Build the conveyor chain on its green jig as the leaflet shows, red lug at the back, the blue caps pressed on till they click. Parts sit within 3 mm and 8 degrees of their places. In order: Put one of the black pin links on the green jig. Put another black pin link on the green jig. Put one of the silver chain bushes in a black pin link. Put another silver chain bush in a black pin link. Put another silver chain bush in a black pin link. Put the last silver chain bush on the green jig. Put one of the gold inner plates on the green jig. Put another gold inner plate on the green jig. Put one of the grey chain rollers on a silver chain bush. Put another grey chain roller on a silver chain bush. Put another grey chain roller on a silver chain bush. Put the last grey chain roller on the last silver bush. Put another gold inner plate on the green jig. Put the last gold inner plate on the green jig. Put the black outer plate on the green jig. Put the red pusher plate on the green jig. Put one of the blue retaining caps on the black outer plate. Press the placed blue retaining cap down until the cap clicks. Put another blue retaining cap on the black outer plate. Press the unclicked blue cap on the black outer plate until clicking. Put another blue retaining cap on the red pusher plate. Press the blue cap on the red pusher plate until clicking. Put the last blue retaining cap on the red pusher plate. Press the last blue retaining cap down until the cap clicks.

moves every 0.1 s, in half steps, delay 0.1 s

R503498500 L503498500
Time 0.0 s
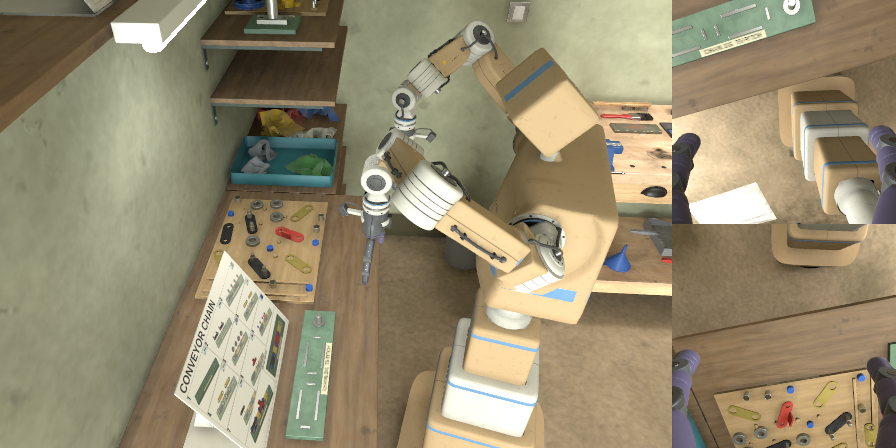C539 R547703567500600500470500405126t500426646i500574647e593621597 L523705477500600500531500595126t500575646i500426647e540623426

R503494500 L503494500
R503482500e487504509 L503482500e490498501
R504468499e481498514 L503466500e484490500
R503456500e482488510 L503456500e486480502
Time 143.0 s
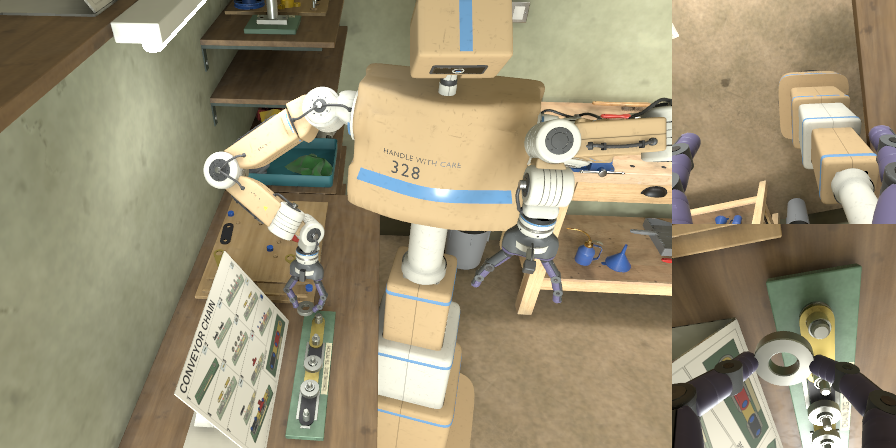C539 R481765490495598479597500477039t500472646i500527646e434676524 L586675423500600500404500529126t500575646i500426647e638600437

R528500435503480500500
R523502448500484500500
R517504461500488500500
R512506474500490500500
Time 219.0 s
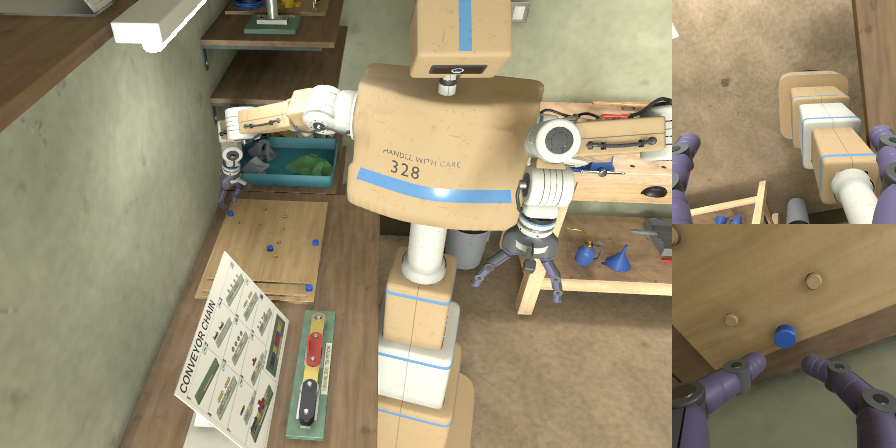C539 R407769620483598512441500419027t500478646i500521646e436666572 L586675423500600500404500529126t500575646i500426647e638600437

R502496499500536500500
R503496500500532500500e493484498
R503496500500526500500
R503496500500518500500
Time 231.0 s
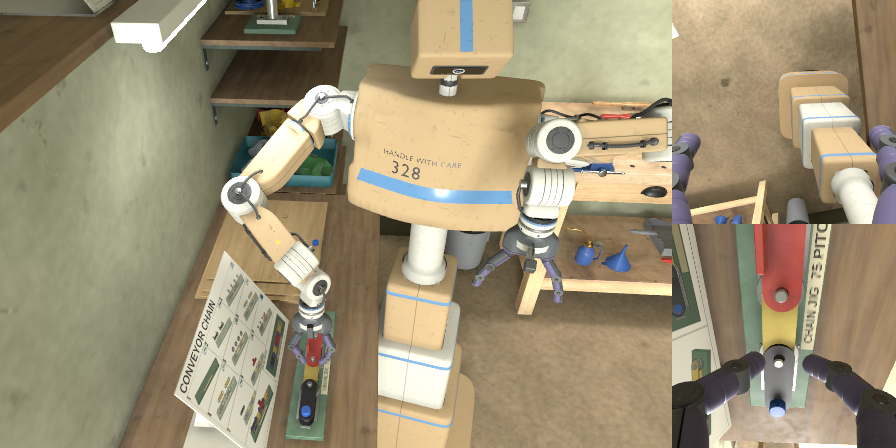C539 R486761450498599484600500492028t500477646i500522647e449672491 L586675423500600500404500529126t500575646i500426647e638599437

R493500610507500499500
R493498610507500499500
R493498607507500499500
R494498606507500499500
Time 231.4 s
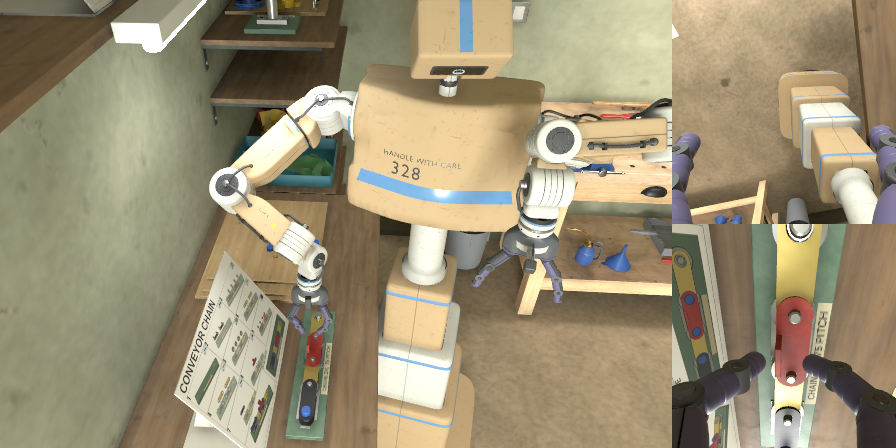C539 R484761476499599489600500492028t500478646i500522647e439673505 L586675423500600500404500529126t500575646i500426647e638600437

R494500606507500499500
R493498604507500499500
R493498607507500499500
R493498607506500500500
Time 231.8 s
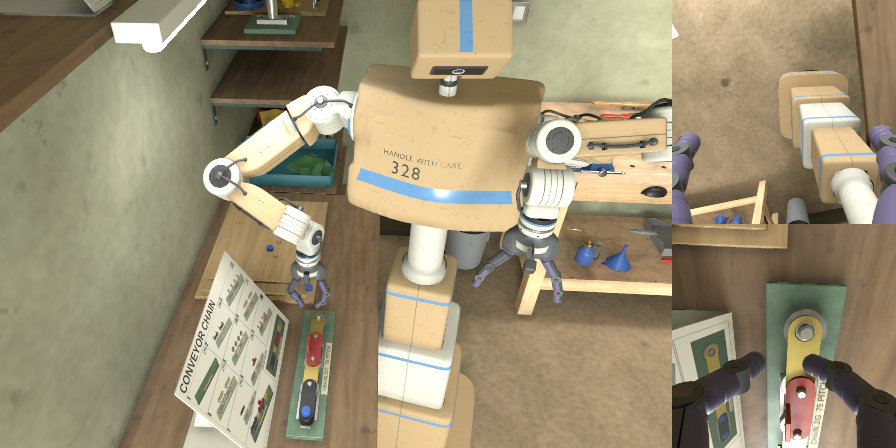C539 R482761496500600493600500492028t500478646i500522647e435674515 L586675423500600500404500529126t500575646i500426647e638600437

R494500609506500500500
R496508607507500499500
R496518599507500499500
R497526569504500499500
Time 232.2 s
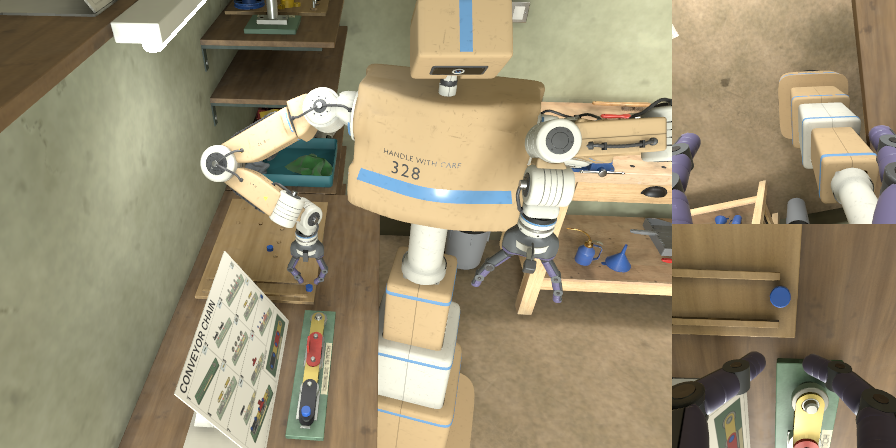C539 R481763520500600498600500492028t500478646i500522647e430672532 L586675423500600500404500529126t500575646i500426647e638600437

R496532541e497490540
R497522518500500500500
hold
hold
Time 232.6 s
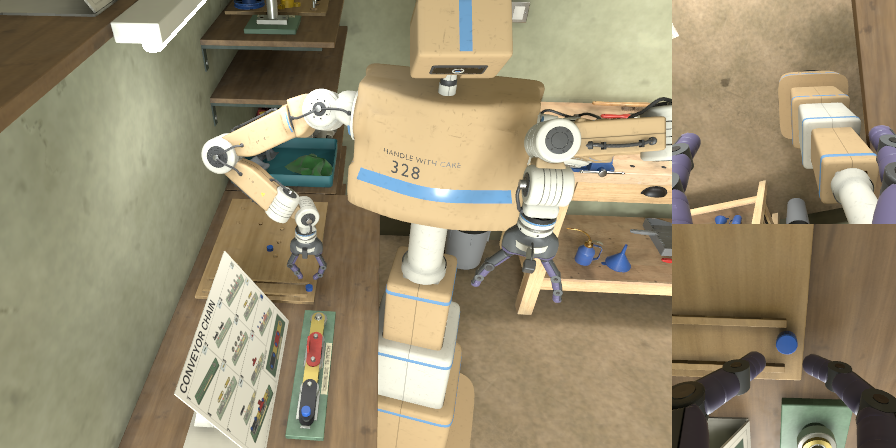C539 R479768528499600500600501492028t500478646i500522647e429671541 L586675423500600500404500529126t500575646i500426647e637600437

hold
hold
hold
R503498500
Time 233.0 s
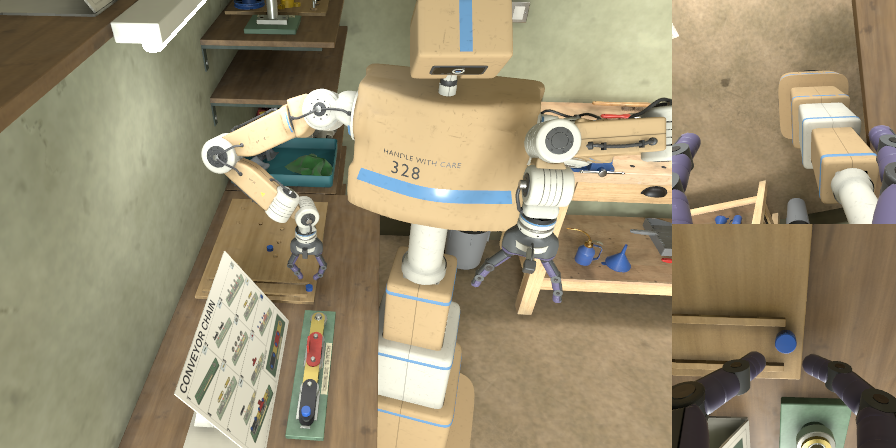C539 R480768528500600500600500492028t500478646i500522647e429670541 L586675423500600500404500529126t500575646i500426647e638600437

R504500499
hold
hold
hold
R503510503
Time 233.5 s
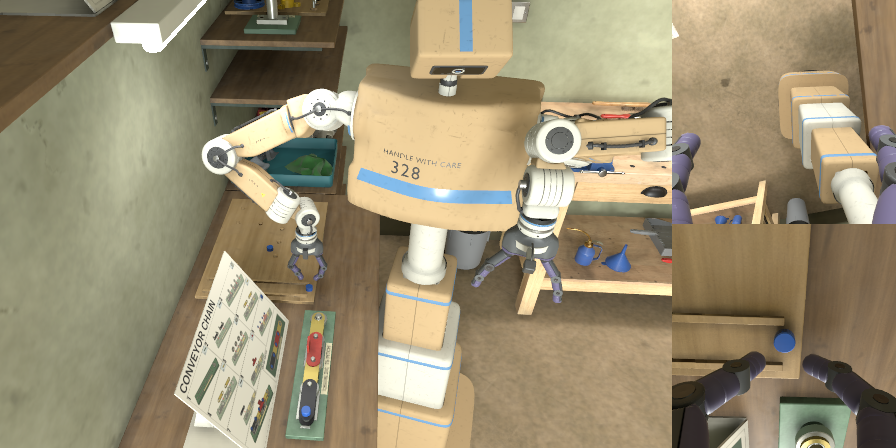C539 R480768527500600500600500492028t500478646i500522647e429671541 L586675423500600500404500529126t500575646i500426647e638600437

R504526505
R503536503
R501538502t500506500i500495500
R501528502
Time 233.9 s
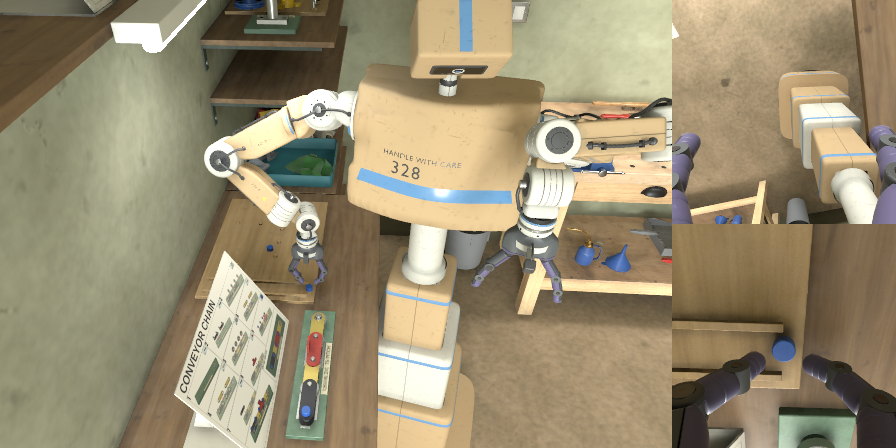C539 R480774528500600500600500492028t500478646i500522647e431674541 L586675423500600500404500529126t500575646i500426647e638600437

R503518503i500495500
R503508503t500503499i500496499
Rt500506498i500491497
R501498502500500500500
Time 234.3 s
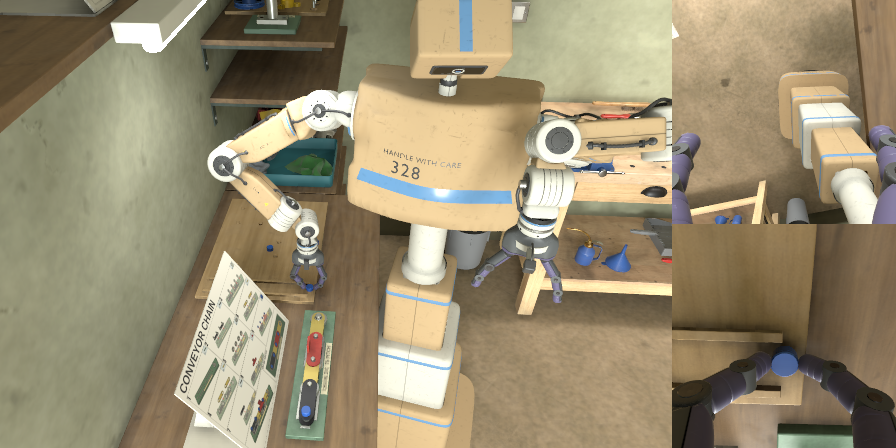C539 R480779528500600500600500492019t500483646i500518647e432676541 L586675423500600500404500529126t500575646i500426647e638600437

Rt500506498
R501498502
hold
hold
R501476502
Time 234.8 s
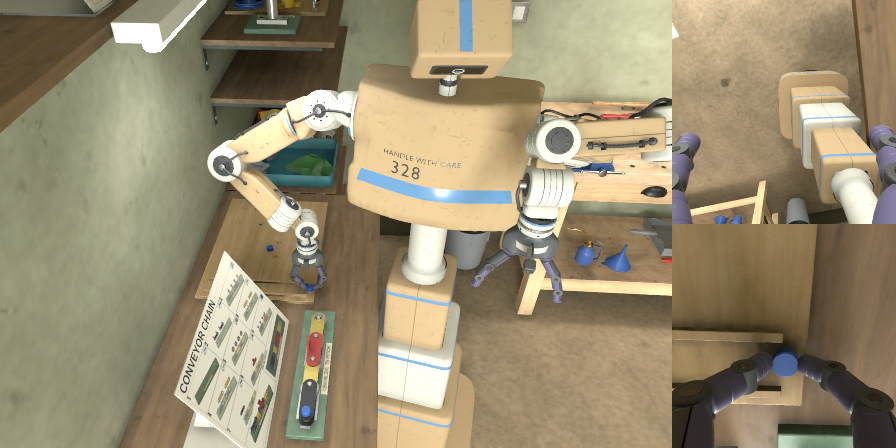C539 R480779528500600500600500492018t500484646i500518646e432676541 L586675423500600500404500529126t500575646i500426647e638600437

R503452497
R506432479
R507422457
R505438427
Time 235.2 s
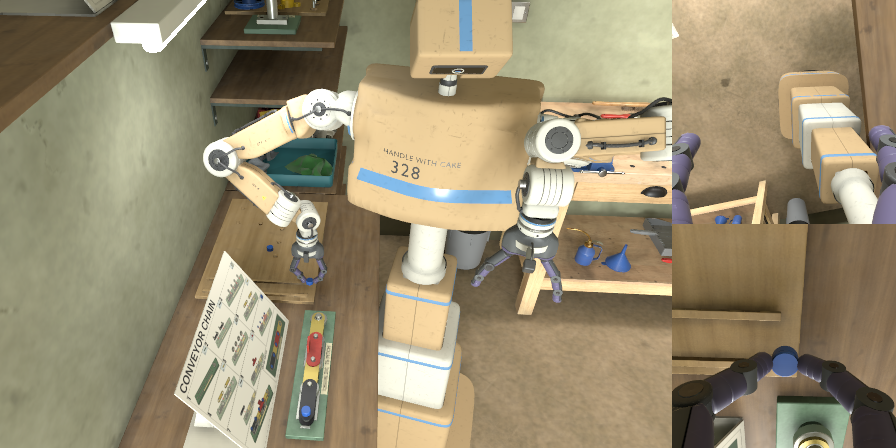C539 R481768524500600499600500492018t500484646i500518646e430673540 L586675423500600500404500529126t500575646i500426647e638600437

R501468404e517508395
R501486392e523504395
R505494390e526500405
R507498390e527490407
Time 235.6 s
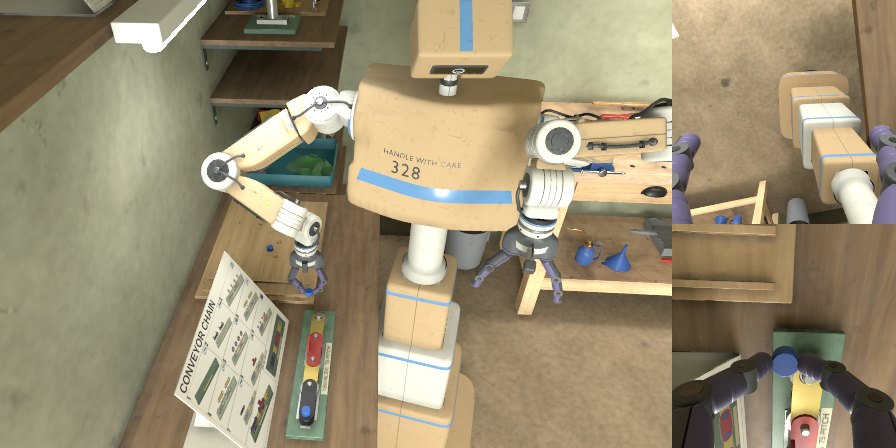C539 R481761500500600500600500492018t500484646i500518646e434673517 L586675423500600500404500529126t500575646i500426647e638600437

R507498393e530486416
R506496388
R506496391
R507496393
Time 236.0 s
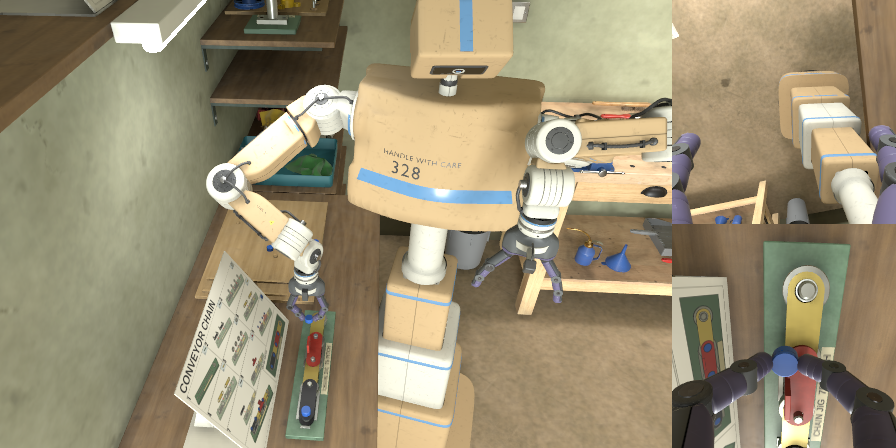C539 R482761476500600500600500492018t500484646i500518646e441671501 L586675423500600500404500529126t500575646i500426647e638600437

R507496390
R505496397
R506498407
R504502417
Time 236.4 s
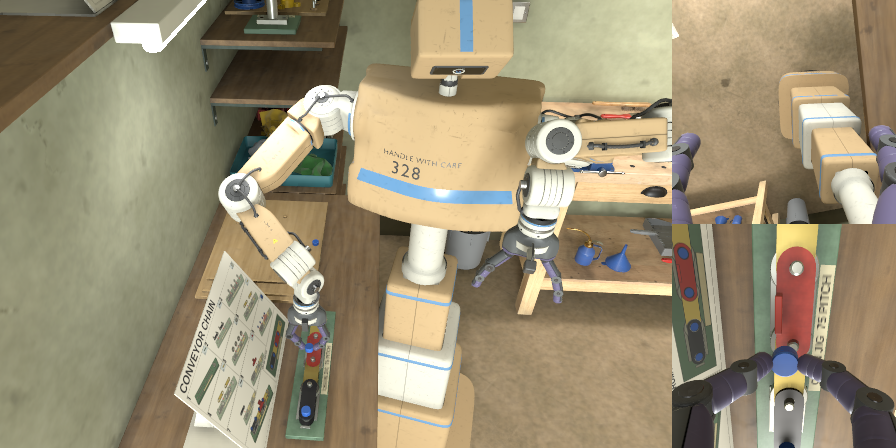C539 R483761455500600501600500492018t500484646i500518646e448670491 L586675423500600500404500529126t500575646i500426647e638599437

R505506429
R504512446
R501516462
R500516479
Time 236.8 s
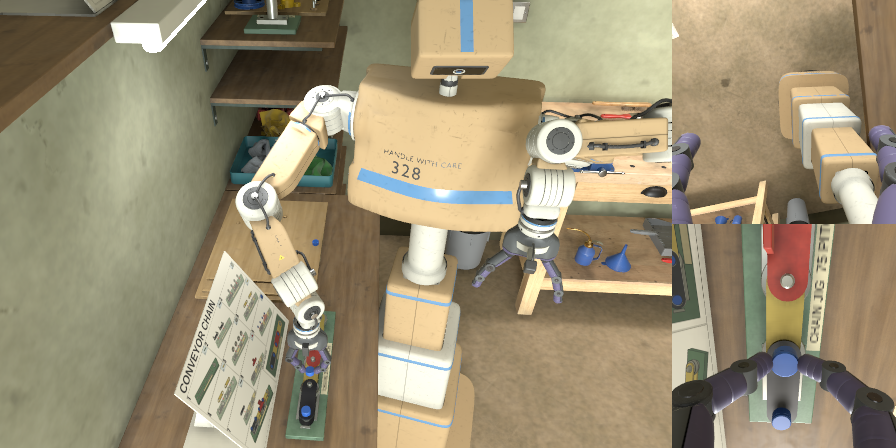C539 R484765440500600501600500492018t500484646i500518646e461669481 L586675423500600500404500529126t500575646i500426647e638599437

R501514492
hold
hold
hold
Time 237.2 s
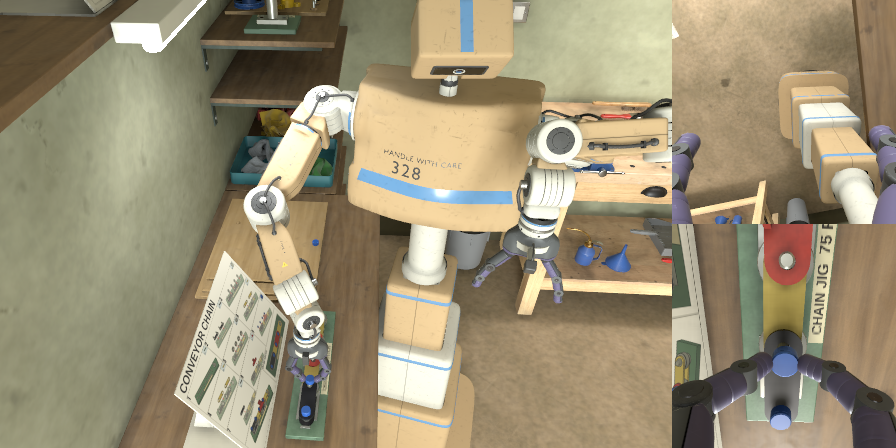C539 R484767438500600500600500492018t500484646i500518646e463670480 L586675423500600500404500529126t500575646i500426647e638599437

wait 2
R498498504
hold
R500496506
hold
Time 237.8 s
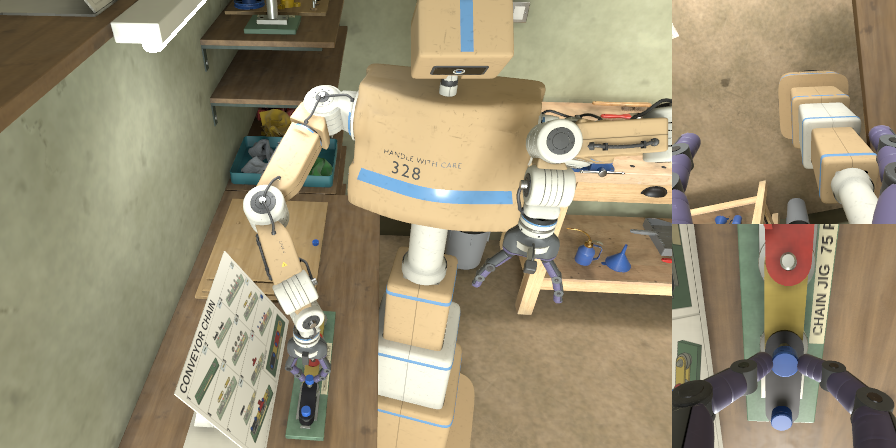C539 R484767438500600500600500492018t500484646i500518646e463670480 L586675423500600500404500529126t500575646i500426647e638599437

hold
R498502501
R498508501
R500508503
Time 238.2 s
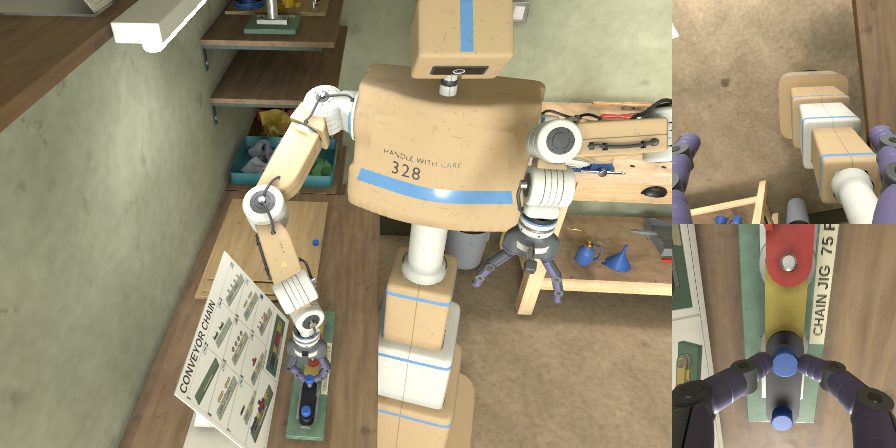C539 R484768438500600500600500492018t500484646i500518646e463671480 L586675423500600500404500529126t500575646i500426647e638599437

R501506502
R501504502
R503504503
R501504504
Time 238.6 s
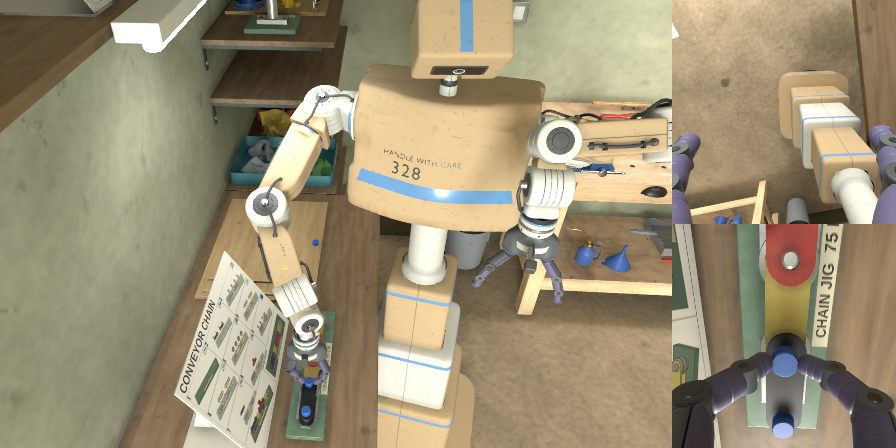C539 R484770438500600500600500492018t500484646i500518646e464672480 L586675423500600500404500529126t500575646i500426647e638599437

R500504503
hold
hold
hold
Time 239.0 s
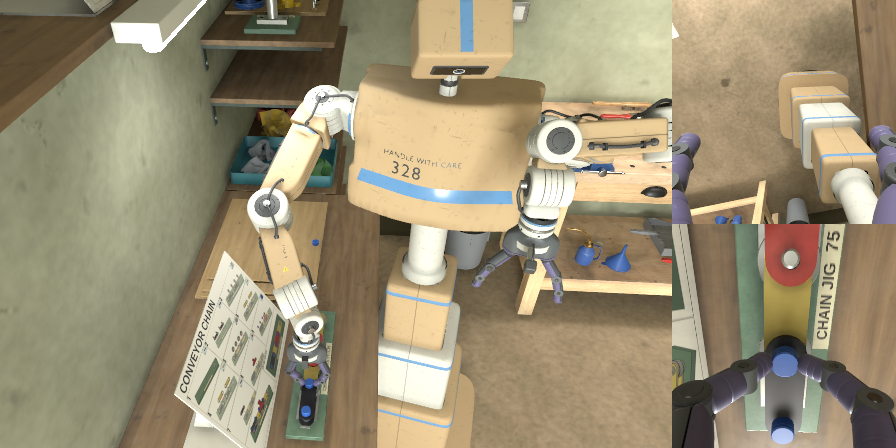C539 R484771438500600500600500492019t500482646i500518647e465672480 L586675423500600500404500529126t500575646i500426647e638599437

hold
Rt500503499i500496499
Rt500499500i500499500
Rt500498500i500502500
Rt500496500i500504500
hold
Rt500497500
R501496504
hold
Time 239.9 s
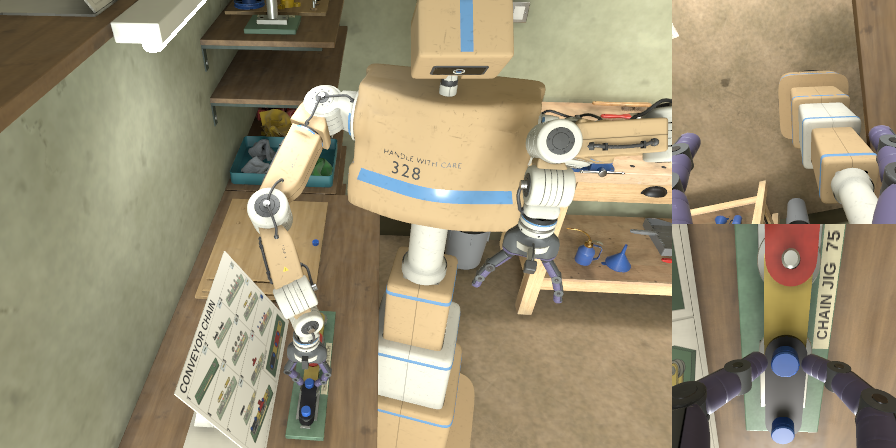C539 R484771438500600500600500492027t500478646i500522647e465672480 L586675423500600500404500529126t500575646i500426647e638599437

hold
hold
R500484503
R504472502
R525476502
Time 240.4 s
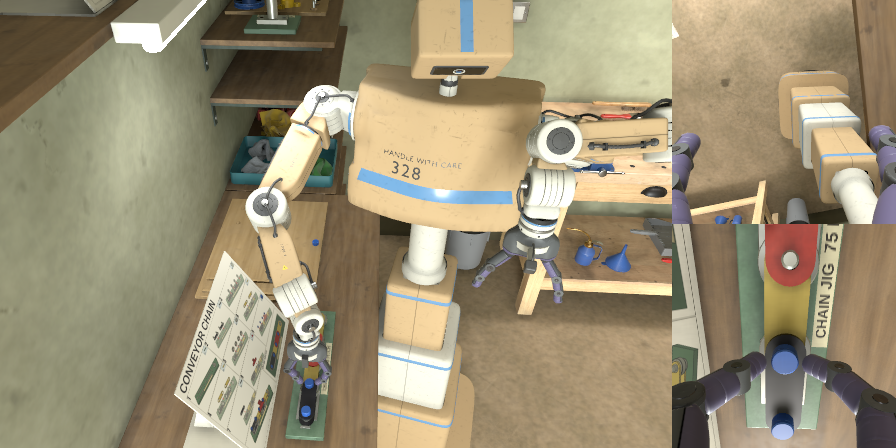C539 R484768438500600500600500492027t500478646i500522647e463671480 L586675423500600500404500529126t500575646i500426647e638599437

R543486500
R533498501
R508506503
R498514504
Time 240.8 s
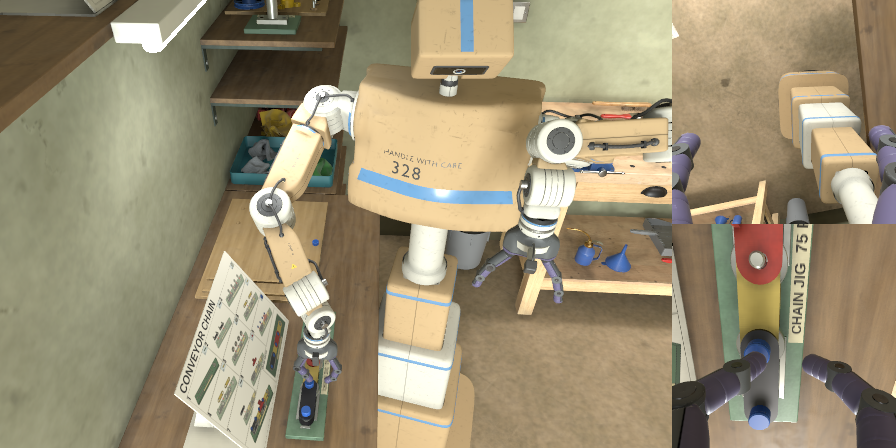C539 R490768438500600500600500492027t500478646i500522647e467671479 L587675423500600500404500529126t500575646i500426647e638599437

R495518504
R498516504
Rt500497502
Rt500496503
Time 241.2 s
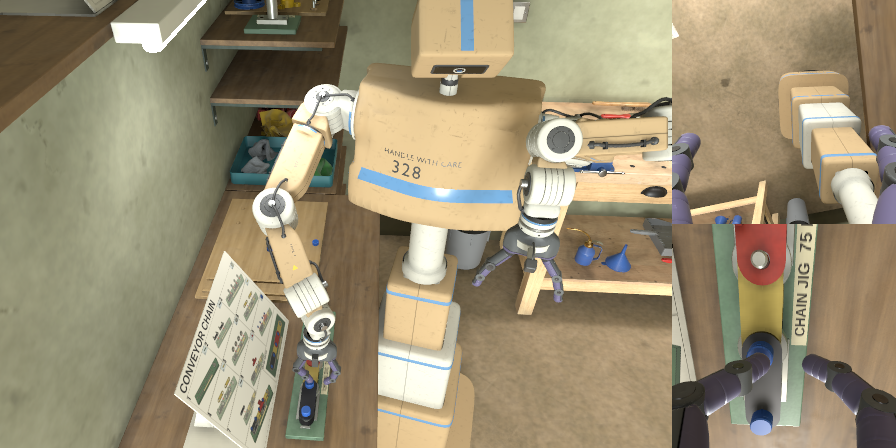C539 R489769438499600500600501492024t500481644i500522647e468672478 L587675423500600500404500529126t500575646i500426647e638600437

R503512503t500495503
Rt500494503
Rt500493503
Rt500493504
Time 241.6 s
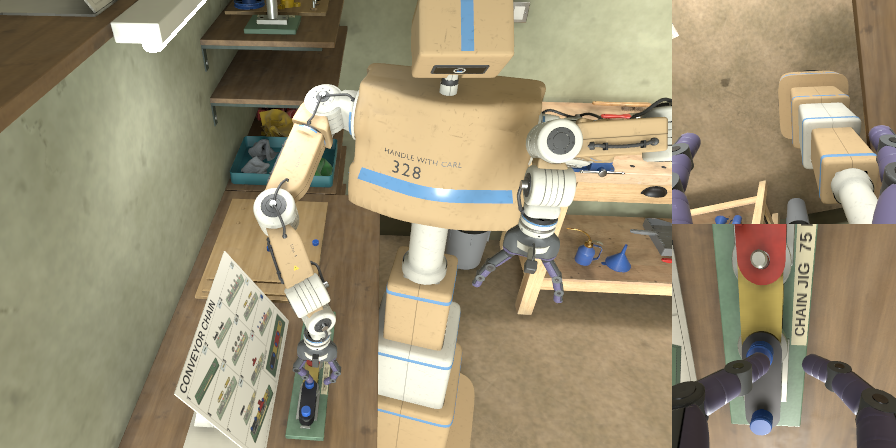C539 R489769438498600500600502492025t500481644i500522647e468672478 L587675423500600500404500529126t500575646i500426647e637600437

R501500504t500493504
R499480508t500492504
R489466530
R480458565t500500499e425484533
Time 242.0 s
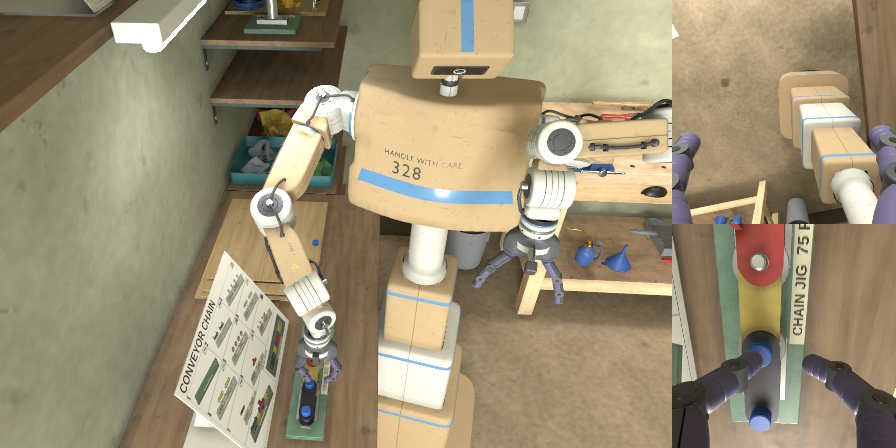C539 R489766439499600500600501492032t500474648i500522647e467671479 L587675422500600500404500529126t500575646i500426647e638600437

R475470593t500503498e420490549
R472484607t500504498
R472494607
R470498606
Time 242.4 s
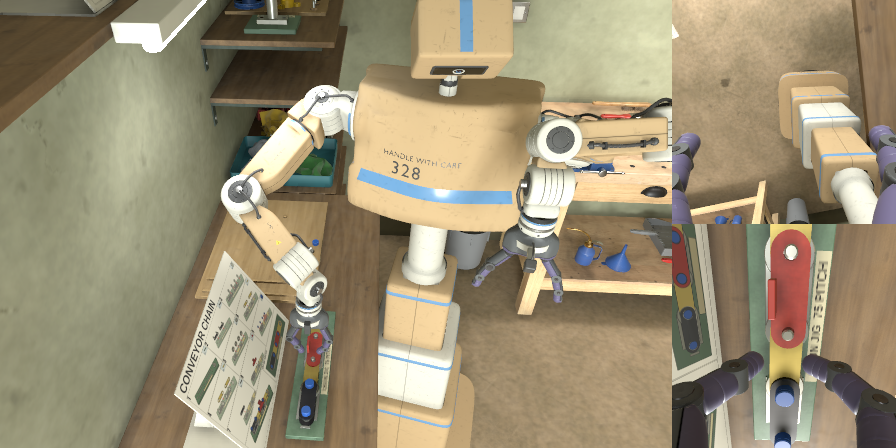C539 R484761458499600499600500492029t500477646i500522647e450670489 L586675423500600500404500529126t500575646i500426647e638599437

R472498604
R473498603
R472498604
R472498604
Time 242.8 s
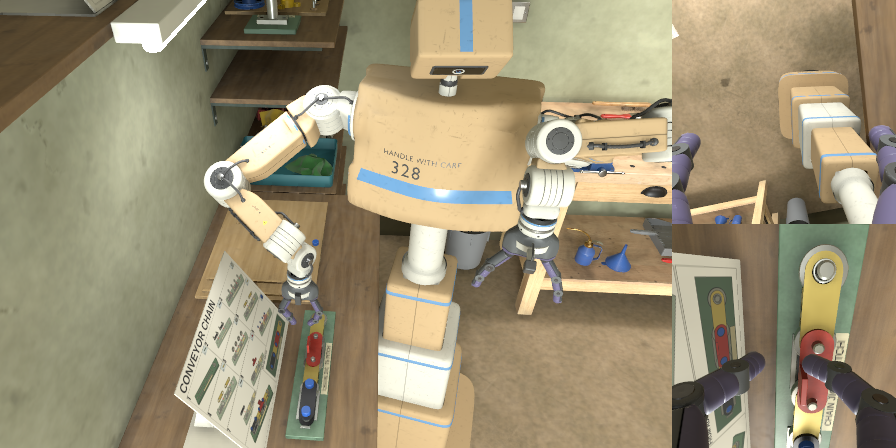C539 R477761481500600499600500492028t500477646i500522647e438670505 L586675423500600500404500529126t500575646i500426647e638600437

R473498603
R473498603
R470498603
R470498603
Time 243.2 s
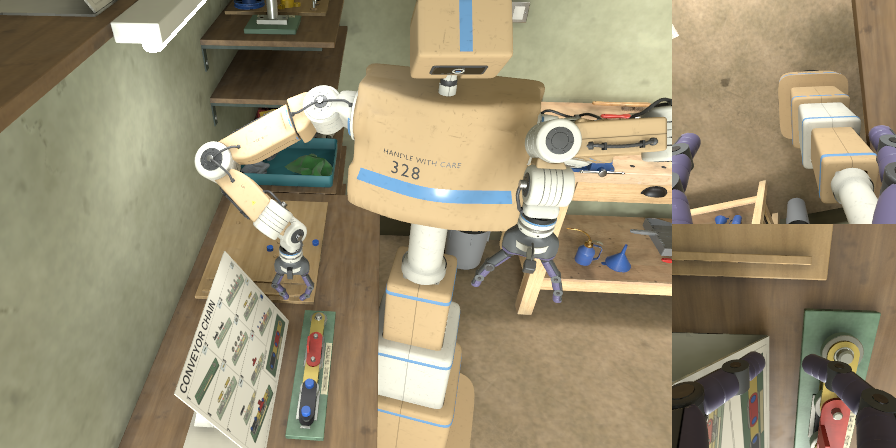C539 R470761506500600500600500492028t500477646i500522647e428666529 L586675423500600500404500529126t500575646i500426647e638600437

R470498603
R470498603
R468498603
R466496601
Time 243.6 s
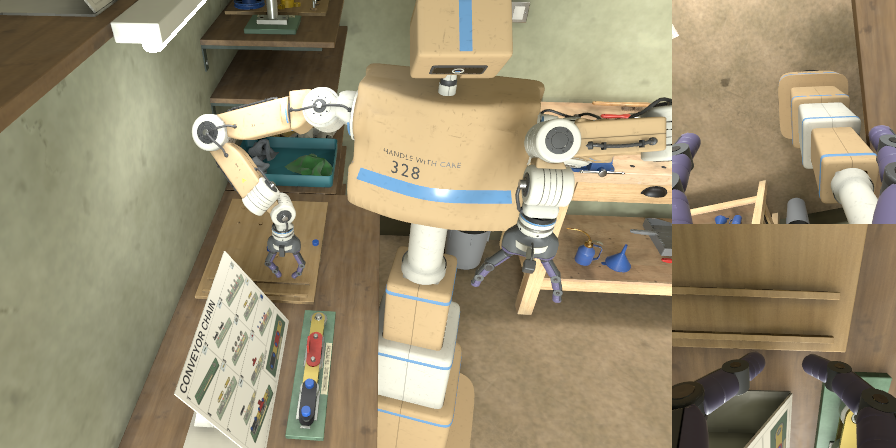C539 R463761528499600500600501492028t500477646i500522647e425654550 L586675423500600500404500529126t500575646i500426647e638600437

R465496600
R464498601
R465498600
R465496600
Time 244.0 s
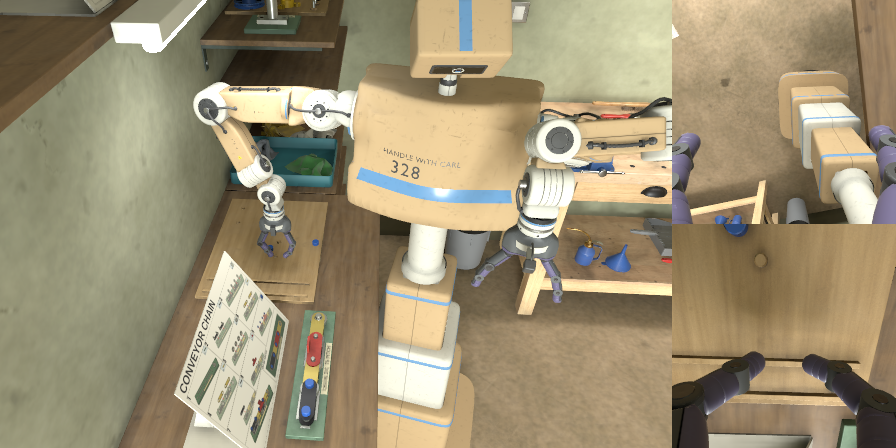C539 R454761550500600501600500492028t500477646i500522647e425642560 L586675423500600500404500529126t500575646i500426647e638600437

R464502598
R465510594
R473520579
R484532551
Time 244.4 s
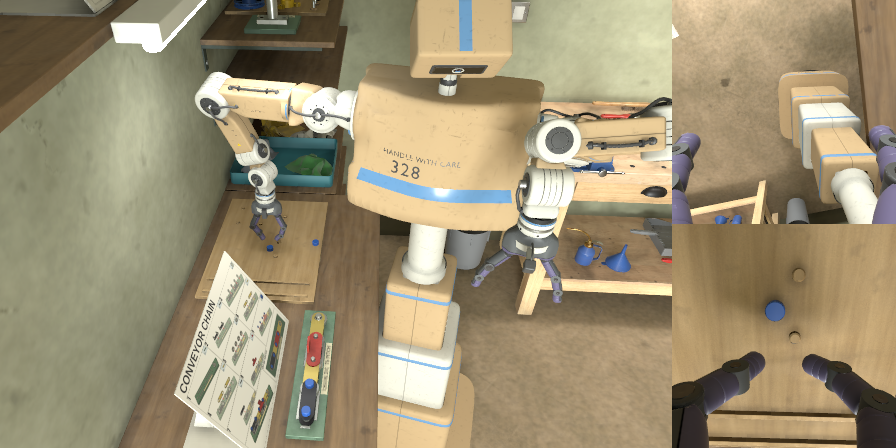C539 R447764570500600500600500492028t500477646i500522647e426642562 L586675423500600500404500529126t500575646i500426647e638600437

R494530527
hold
R503500503
hold
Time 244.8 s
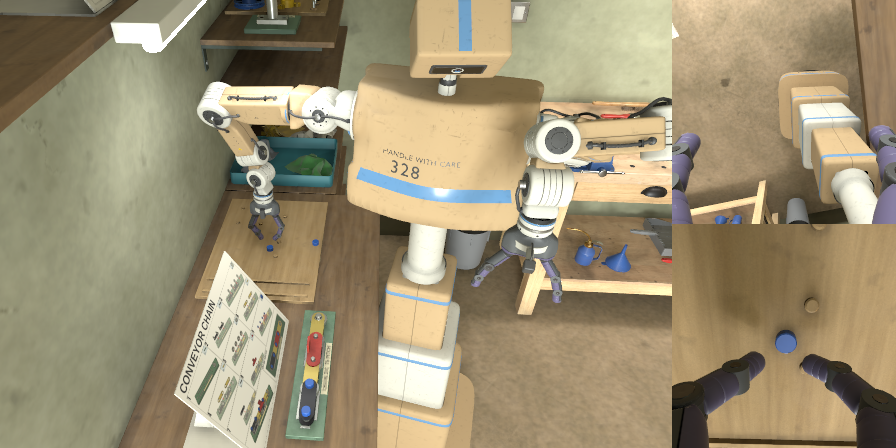C539 R445768573500600500600500492028t500477646i500522647e426647561 L586675423500600500404500529126t500575646i500426647e638600437

hold
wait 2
R504498499
hold
hold
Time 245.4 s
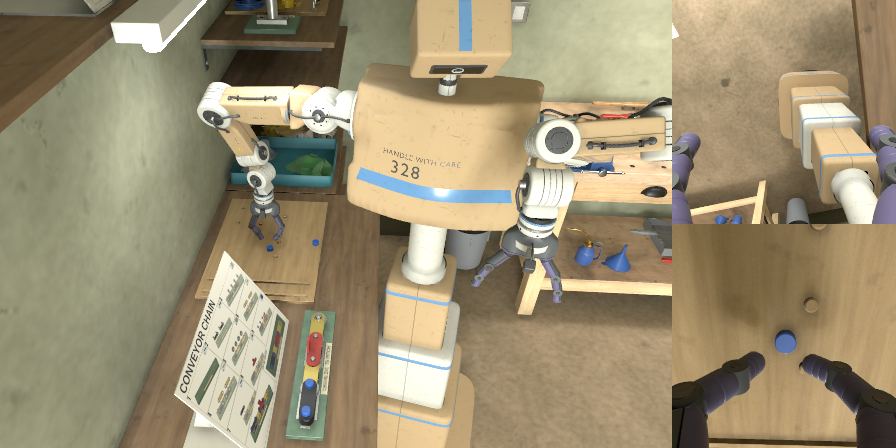C539 R446768573500600500600500492028t500477646i500522647e426647561 L586675423500600500404500529126t500575646i500426647e638600437

hold
R503512503
R503526503
R504534502
R504538502t500505500i500495500
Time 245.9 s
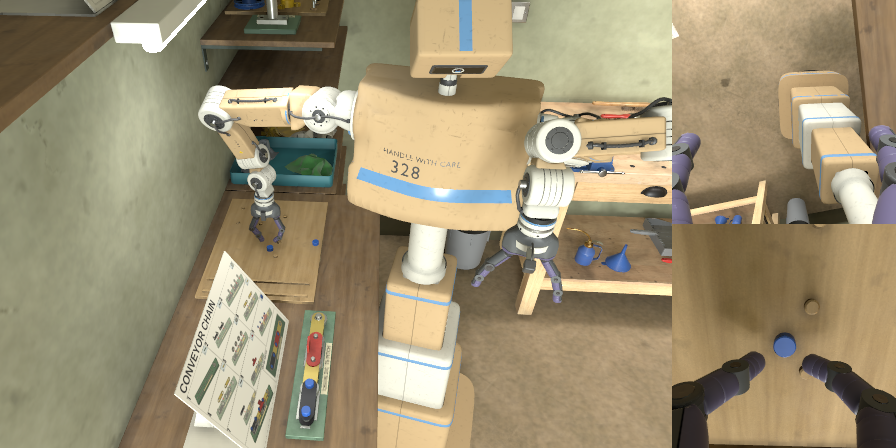C539 R446772573500600500600500492028t500477646i500522647e427652560 L586675423500600500404500529126t500575646i500426647e638600437

R504532502
R503520500t500505500i500495500
R501508502t500503499i500496499
Rt500506498i500491497
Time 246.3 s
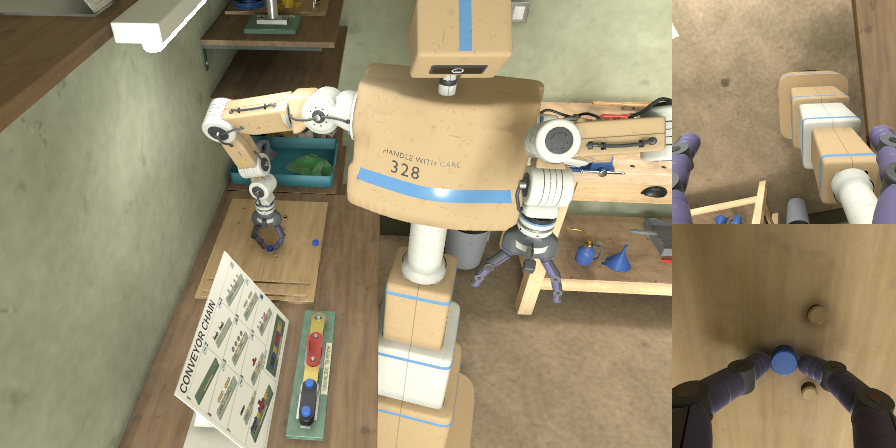C539 R446779573500600500600500492020t500482646i500518647e428658559 L586675423500600500404500529126t500575646i500426647e638600437

Rt500505498
Rt500505498
hold
hold
hold
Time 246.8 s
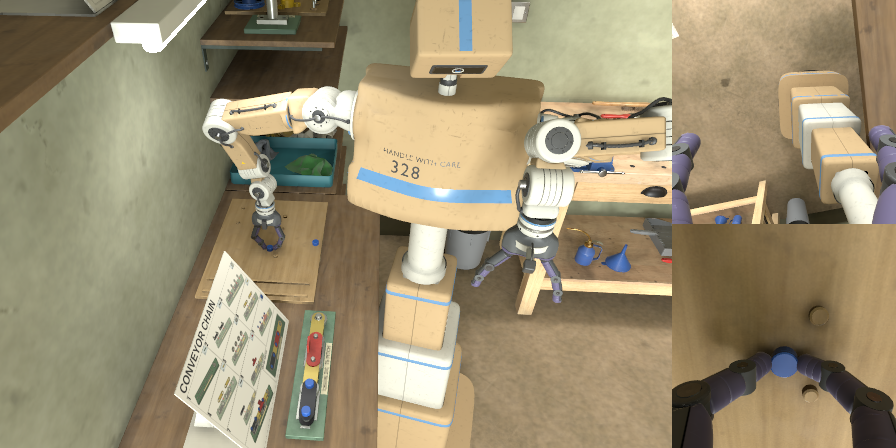C539 R446779573500600500600500492018t500483646i500517646e428658559 L586675423500600500404500529126t500575646i500426647e638600437

R503476500
R505452496
R510430481
R515420460
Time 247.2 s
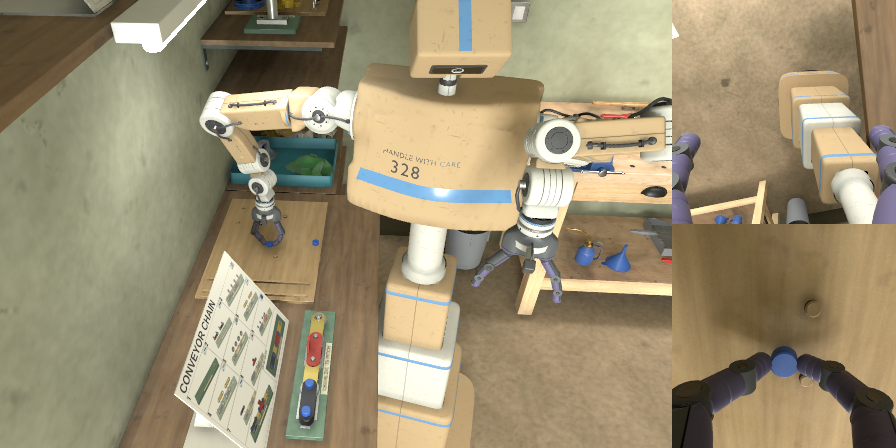C539 R446770571500600500600500492018t500483646i500517646e426648560 L586675423500600500404500529126t500575646i500426647e638600437

R526436432
R533462410
R536484402
R540494396
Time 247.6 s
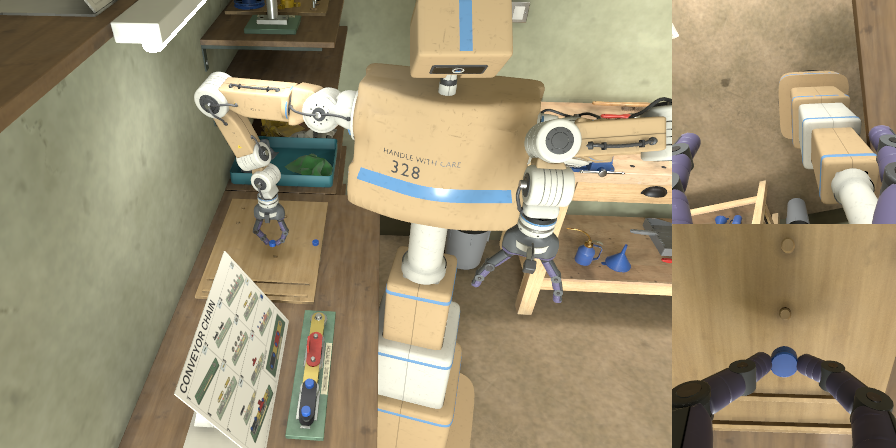C539 R452761556499600500600501492018t500483646i500517646e426640561 L586675423500600500404500529126t500575646i500426647e638600437

R540498396
R538498398
R538498398
R536498399e499568423
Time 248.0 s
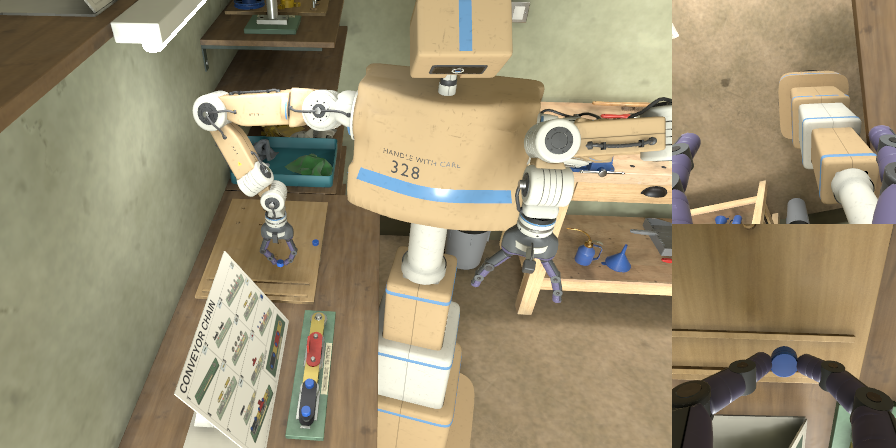C539 R461761530500600499600500492018t500483646i500517646e425652553 L586675423500600500404500529126t500575646i500426647e638600437

R536498399e503568407
R535498397
R538498400
R538498400
